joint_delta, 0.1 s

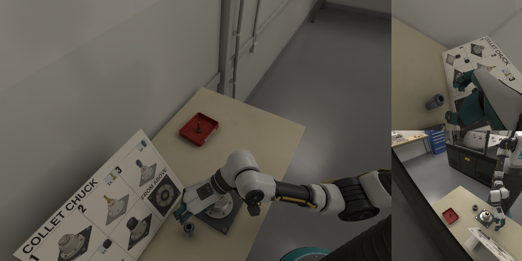R joints 29 1 86 16 -67 -26, 630 -191 120, 25 0 -97, 88 41 23, 53, tips 15 13 124, 24 81 125, 6 81 126, -10 41 66, -22 39 59. Torso joints 431. Base. Camera 606 73 815, 1 -65 -76, -100 3 -3

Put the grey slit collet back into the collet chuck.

R572489391492450500500t500500500i500500500m500500500r500500500l500500500 B500500500
